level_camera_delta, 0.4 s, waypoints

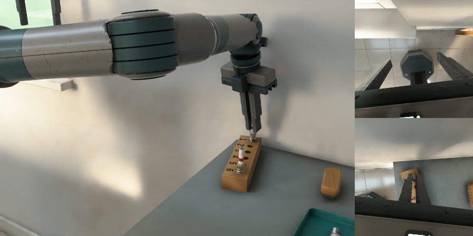R 188 399 943, 18 97 18, 70 0 -71, 10. L -445 184 1310, 0 100 0, 91 0 -43, 128. Camera 1328, -1 37 93, 100 2 0

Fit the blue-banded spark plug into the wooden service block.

R492462475500505500496 L500500500500500500500
